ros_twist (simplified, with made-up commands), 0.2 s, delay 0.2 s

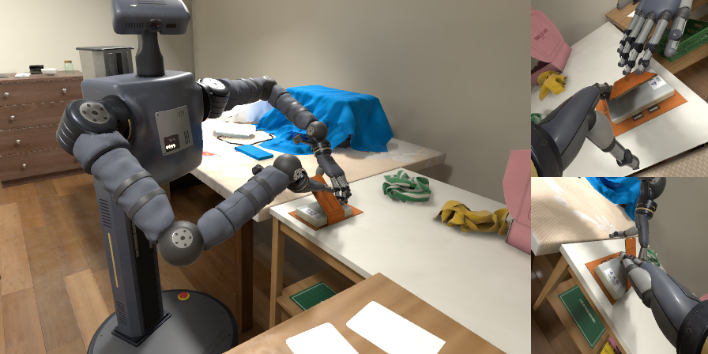R 444 169 808, 11 15 -98, 1 99 15, 30, tips 55 103 75, 26 143 98, 4 154 102, -17 145 97, -40 123 85. L 433 344 786, -7 -18 -98, -90 44 -2, 96, tips 15 26 115, 21 -119 116, 4 -120 117, -13 -120 114, -28 -117 93. Base. Camera 795 -741 1310, -44 82 -38, 88 48 2

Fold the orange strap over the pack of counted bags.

right_twist: {linear: {x: -0.020, y: 0.010, z: -0.079}, angular: {x: 0.00, y: 0.00, z: 0.00}}
right_gripper: {position: 0.032}
right_thumb: {thumb_x: 0.000, thumb_y: 0.000, thumb_z: 0.000}
right_index: {index_x: 0.000, index_y: 0.000, index_z: 0.000}
right_middle: {middle_x: 0.000, middle_y: 0.000, middle_z: 0.000}
right_ring: {ring_x: 0.000, ring_y: 0.000, ring_z: 0.000}
right_little: {little_x: 0.000, little_y: 0.000, little_z: 0.000}
left_twist: {linear: {x: 0.001, y: 0.000, z: 0.003}, angular: {x: 0.00, y: 0.00, z: 0.00}}
left_gripper: {position: 0.096}
left_thumb: {thumb_x: 0.000, thumb_y: 0.000, thumb_z: 0.000}
left_index: {index_x: 0.000, index_y: 0.000, index_z: 0.000}
left_middle: {middle_x: 0.000, middle_y: 0.000, middle_z: 0.000}
left_ring: {ring_x: 0.000, ring_y: 0.000, ring_z: 0.000}
left_little: {little_x: 0.000, little_y: 0.000, little_z: 0.000}
cmd_vel: {linear: {x: 0.000, y: 0.000}, angular: {z: 0.00}}
